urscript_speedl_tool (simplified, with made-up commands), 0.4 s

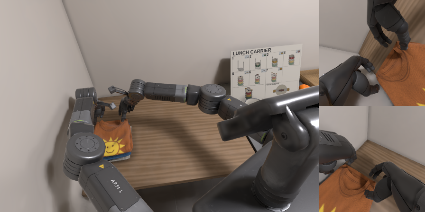R -217 674 632, -33 89 -33, -27 24 93, 42, tips 15 18 124, 24 75 125, 6 75 125, -10 40 66, -22 39 59. L -338 668 614, -30 94 -15, -11 -19 -98, 46, tips 15 -16 125, 24 -77 125, 7 -77 125, -10 -40 66, -21 -40 60. Base. Camera 764, -3 69 72, 100 4 0

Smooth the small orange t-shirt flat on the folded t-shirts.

right: speedl(in_tool([-0.013, 0.003, 0.037, 0.00, 0.00, 0.00]), a=5)
right: rq_move(142)
right: set_thumb([0.000, 0.000, 0.000])
right: set_index([0.000, 0.000, 0.000])
right: set_middle([0.000, 0.000, 0.000])
right: set_ring([0.000, 0.000, 0.000])
right: set_little([0.000, 0.000, 0.000])
left: speedl(in_tool([0.013, 0.000, 0.037, 0.00, 0.00, 0.00]), a=5)
left: rq_move(134)
left: set_thumb([0.000, 0.000, 0.000])
left: set_index([0.000, 0.000, 0.000])
left: set_middle([0.000, 0.000, 0.000])
left: set_ring([0.000, 0.000, 0.000])
left: set_little([0.000, 0.000, 0.000])
set_base([0.000, 0.000, 0.000])
